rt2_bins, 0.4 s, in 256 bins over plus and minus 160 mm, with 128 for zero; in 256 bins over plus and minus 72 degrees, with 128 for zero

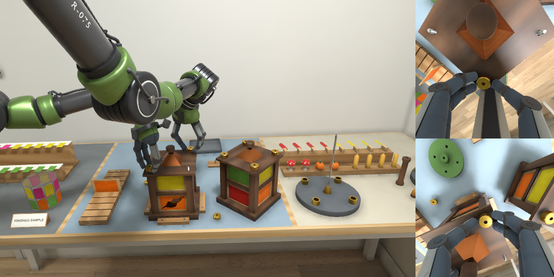R 584 -18 194, 2 -6 -100, 36 -93 6, 25, tips 0 -21 145, 12 21 147, -12 21 146. L 421 -7 194, 1 6 -100, -17 -98 -6, 25, tips 0 21 145, 12 -21 146, -12 -21 147. Base. Camera -35 -636 624, 69 59 -42, 64 -77 -4

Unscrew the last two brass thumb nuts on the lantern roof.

0 130 127 127 128 128 74 198 128 127 128 128 128 128 128 129 128 126 130 127 129 128 73 199 128 129 128 128 128 128 128 127 128 128 128 128
